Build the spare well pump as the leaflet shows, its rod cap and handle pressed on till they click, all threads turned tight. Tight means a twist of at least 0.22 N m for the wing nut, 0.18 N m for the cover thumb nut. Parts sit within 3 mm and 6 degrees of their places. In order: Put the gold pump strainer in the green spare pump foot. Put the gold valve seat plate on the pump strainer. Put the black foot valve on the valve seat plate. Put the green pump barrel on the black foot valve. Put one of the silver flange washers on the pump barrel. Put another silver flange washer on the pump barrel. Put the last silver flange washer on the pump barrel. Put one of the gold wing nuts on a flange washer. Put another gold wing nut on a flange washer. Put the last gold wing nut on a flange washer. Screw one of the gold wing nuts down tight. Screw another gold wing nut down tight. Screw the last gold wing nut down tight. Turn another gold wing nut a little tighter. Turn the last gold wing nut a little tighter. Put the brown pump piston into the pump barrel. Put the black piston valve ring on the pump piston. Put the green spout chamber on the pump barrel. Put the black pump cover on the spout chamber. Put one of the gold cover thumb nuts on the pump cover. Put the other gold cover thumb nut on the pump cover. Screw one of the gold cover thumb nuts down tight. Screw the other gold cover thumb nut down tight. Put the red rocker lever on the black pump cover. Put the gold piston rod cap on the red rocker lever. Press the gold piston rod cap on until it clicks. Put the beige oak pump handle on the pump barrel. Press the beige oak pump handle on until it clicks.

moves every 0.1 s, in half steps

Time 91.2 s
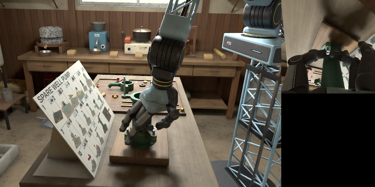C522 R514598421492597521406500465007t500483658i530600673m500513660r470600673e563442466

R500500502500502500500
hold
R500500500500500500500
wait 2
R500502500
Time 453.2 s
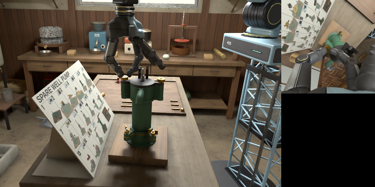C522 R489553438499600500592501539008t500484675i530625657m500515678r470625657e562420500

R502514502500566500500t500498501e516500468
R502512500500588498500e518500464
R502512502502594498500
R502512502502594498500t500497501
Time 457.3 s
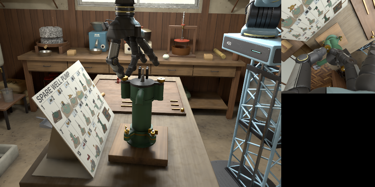C522 R489553438500600500569500572007t500483676i530625657m500514678r470625657e597442439

R500494504500424500500m500499500
R500496502500412500500t500500499m500501500
R500498500500412500500t500498500e487474529
R500498500500412498500
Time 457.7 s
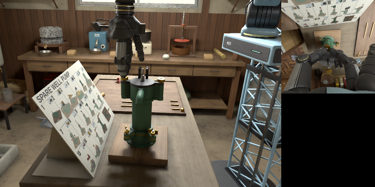C522 R489552438500600500514500599006t500485675i530625657m500514678r470625657e595436445

R498500500500410498500m500501500
R498498502498408500500t500499500e482474532
R500500500498408500500
R500500500500408500500
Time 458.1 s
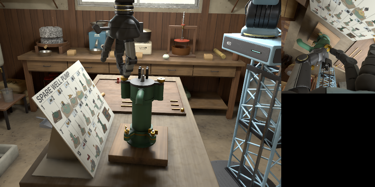C522 R489552438500600500455500589008t500484675i530625657m500515678r470625657e591431452

R500500500500408500500
R500498500500408500500
R500498500500408498500e482484530
R500500498500408498500
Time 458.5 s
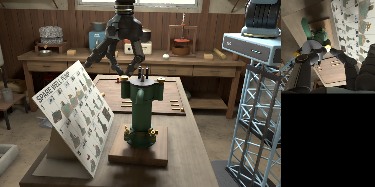C522 R489552438500600500405500530008t500483675i530625657m500515678r470625657e587426459

R500502498500408500500
R500500502498408500500
R500498502498408498500
R500500500500408498500e483490528
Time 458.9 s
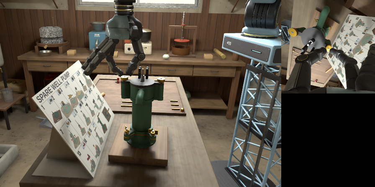C522 R489552438500600500408500461008t500483675i530625657m500515678r470625657e582423467

R500500498500408500500
R502500498500408500500
R500500502500408500500
R500500502498408500500
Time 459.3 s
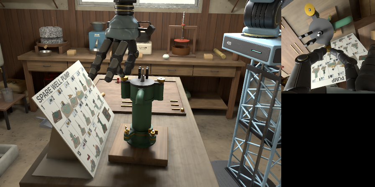C522 R489552438500600501456500410008t500483675i530625657m500515678r470625657e578420474

R502500500498408498500e482494530
R502498500500408498500
R500500500500410500500
R500500500500410500500
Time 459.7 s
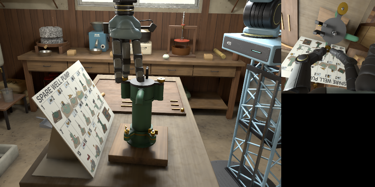C522 R489552437500600500524500403008t500483675i530625657m500515678r470625657e574419481

R502500502500408500500
R502500500498408500500
R500500500498408498500e480500532
R500500502500408500500
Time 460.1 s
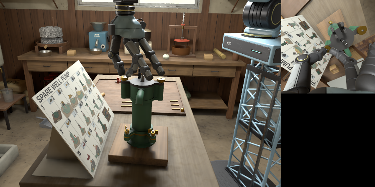C522 R489552438500600500581500442008t500483675i530625657m500515678r470625657e570419489

R500500502500408500500
R502500502500408500500
R500502502500408500500
R500506500498408498500e478506530
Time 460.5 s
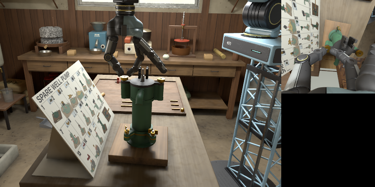C522 R489552438499600500600501509008t500483675i530625657m500515678r470625657e566419496

R500504500498426498500
R500502500500464500500
hold
R500500498500500500500t500499501
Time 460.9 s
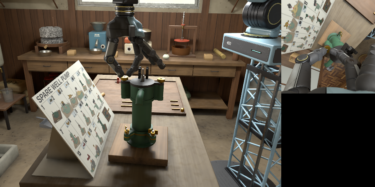C522 R489553438500600500591500542008t500483675i530625657m500515678r470625657e563420499

hold
hold
R500508502t500498501
R500514500500506500500
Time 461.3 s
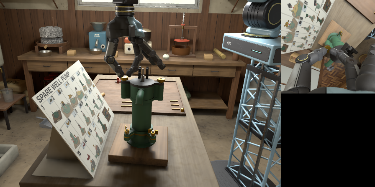C522 R489553438499600500591501541007t500484675i530625657m500515678r470625657e563420499

R502514500500540500500
R502514500500576498500
R502514502500590498500t500497502
R502514502502594498500t500496502
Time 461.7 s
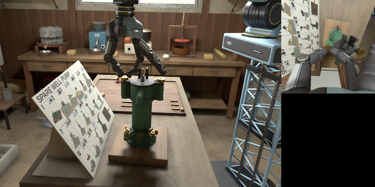C522 R489553437499600499599501488007t500484675i530625657m500515678r470625657e566419495

R502514502502594498500
R502514502502594498500m500500501e519506458
R500514502500594498500t500495502e519506458
R500514502500596498500
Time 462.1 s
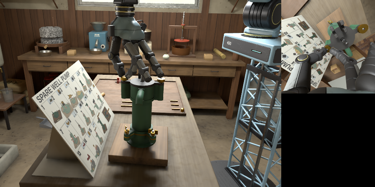C522 R489553437499600500568500426007t500484675i530625657m500515678r470625657e571419487

R500514504500598498500
R502514504502598498500t500494502
R502514504502598498500t500494503
R500514504500598500500
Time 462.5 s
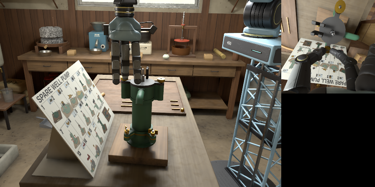C522 R489553437500600500501500400010t500481676i530625657m500515678r470625657e575420479

R498512504500598500500e521512458
R497512506502598500500
R498514504502598500500
R497516506502598500500t500499500
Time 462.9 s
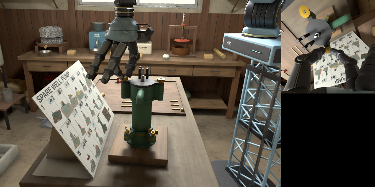C522 R489554437500600500434499425013t500479678i530625657m500516678r470625657e579422471

R499518506500598498500t500501500
R499520506500600498500t500502499e515522457
R501520506502598500500
R502522504502596500500t500503499
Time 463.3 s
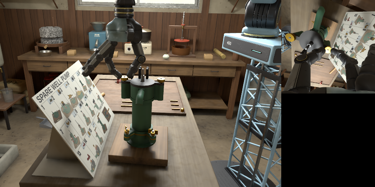C522 R489554437500600499401499489015t500480677i530625657m500518678r470625657e583425464

R502520504502596498500t500504499m500496500
R501520506502596498500
R501520506502594500500t500505499m500495500e517530456
R500518502502594500500m500492498e519530456
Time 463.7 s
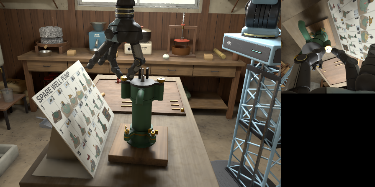C522 R489555438500600499417500556018t500479676i530625657m500521680r470625657e587429456

R498516500502594500500t500506499m500491497e517530458
R498512502500594500500m500489497e519528460
R498510500500594502500t500505499m500494498
R494510499502592502500
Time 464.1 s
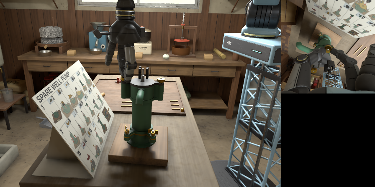C522 R490556438501600499473501596013t500480677i530625657m500517679r470625657e591434448

R494506501502592502500
R494506503502592502500t500506498
R498504504502590500500t500508498m500493498e516536464
R500504504500590500500t500510497
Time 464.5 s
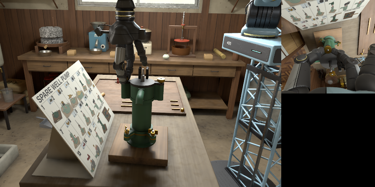C522 R490556437500600500539500592018t500477678i530625657m500519679r470625657e595440441

R497504506500592502500t500512496m500491497
R495502507502568500500t500512496m500490497
R495502509502532500500t500512496m500491497
Rt500511496
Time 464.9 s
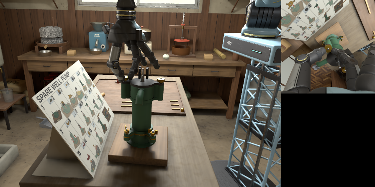C522 R490555436499600500570501572013t500482676i530625657m500518679r470625657e598444437

Rt500511496m500490496
Rm500494498
Rt500507498m500495498
Rt500505499
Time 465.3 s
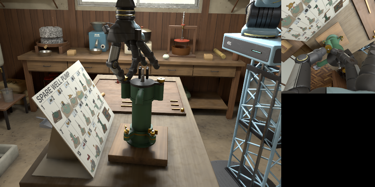C522 R489555437499600499571501571011t500483675i530625657m500517678r470625657e597444437

Rt500503500m500496499
hold
Rm500495499
hold
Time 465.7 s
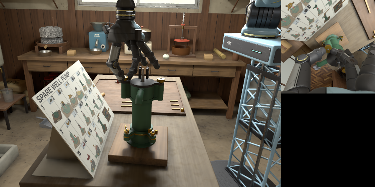C522 R490556437499600499571501571013t500481676i530625657m500517678r470625657e597444437

hold
Rt500503499m500497499
hold
R497508510
R497508510
hold
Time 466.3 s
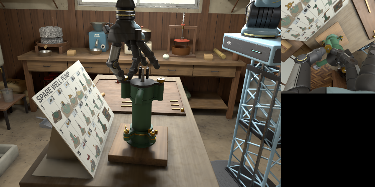C522 R490556437500600499571501571013t500480676i530625657m500517678r470625657e597444437

Rt500504499
Rm500497500
hold
Rt500502499m500499500
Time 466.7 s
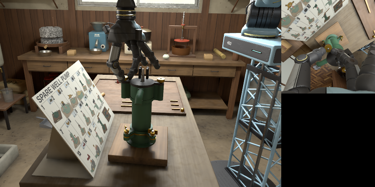C522 R490555437499600500571501571014t500481676i530625657m500518678r470625657e598444437

R495502511t500498499m500503499
R497494510t500493499m500506499
R497488506500480498500t500490499m500510500e499492506
R500486504500446500500t500491499e494482515
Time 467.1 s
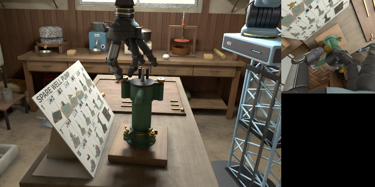C522 R489554438500600500562500578029t500473675i530625657m500525678r470625657e597443438

R500494502500422500500t500495500m500504500e491472525
R500500500500414500500t500499501m500501500
R500504500500414500500
R500510500500414498500e483480526
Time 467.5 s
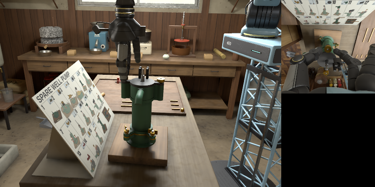C522 R489554438500600500502500600034t500470676i530625657m500527678r470625657e594437444

R500514500500424500500t500501500e482488520
R498516502500456500500
R500510502
R500506500
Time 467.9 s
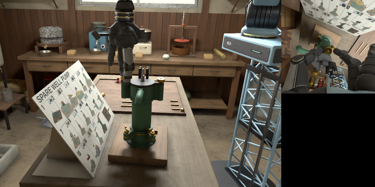C522 R489557438500600500474500597033t500470676i530625657m500527678r470625657e592436447

R500504500
hold
hold
hold
R500500502t500503500m500498500
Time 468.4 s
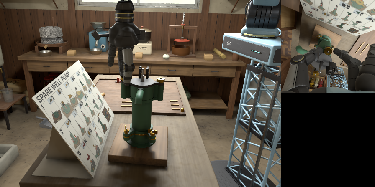C522 R489557438500600500475500597033t500471676i530625657m500527678r470625657e592436446

R498500504t500505500m500495500
Rt500505500
R500498502500504500500t500505500m500495500
R500498500500520500500t500501500m500495500
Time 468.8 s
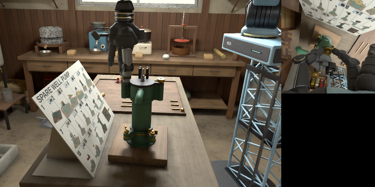C522 R489557438500600500478500597023t500475676i530625657m500522678r470625657e591436447

R500500500500538500500m500495500
R500500502500558500500t500502499m500499500
R502500502500572500500t500508497i500497502m500491496r500497503
R502500500500578500500t500516495i500493506m500482492r500493506e516530468
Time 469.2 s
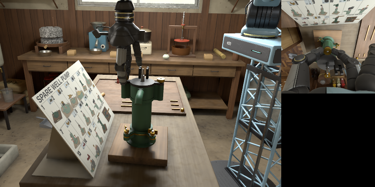C522 R489557438500600500524500597020t500475676i530622659m500519677r470624658e593439443

R500500500500576500500t500520493i500493506m500476489r500493506
R500500500502548502500i500492506r500492506
R500500502t500515494i500492506m500480492r500492506
R500500502500502500500t500513495i500492506m500483493r500492506
